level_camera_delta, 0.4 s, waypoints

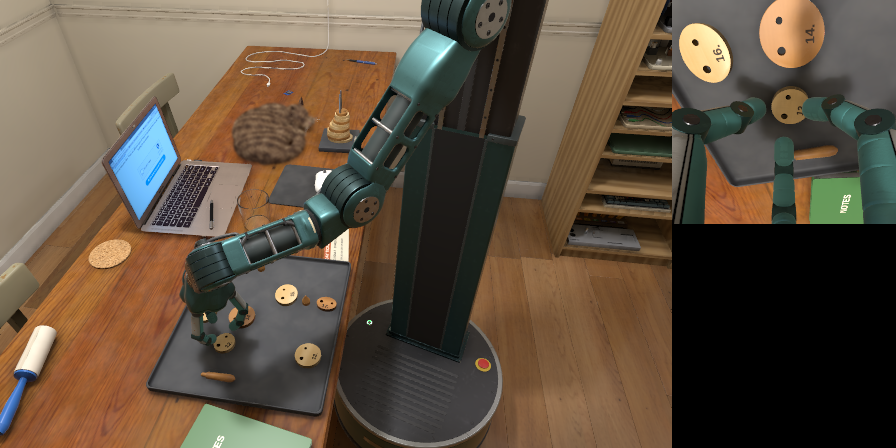R -249 771 565, 0 100 0, 62 0 -78, 37, tips 0 -27 152, 23 13 152, -23 13 152. Base. Camera 827, -1 67 75, 100 2 0

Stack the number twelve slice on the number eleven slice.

R504505494500500500501t500500500i500500501m500500500 B500500500
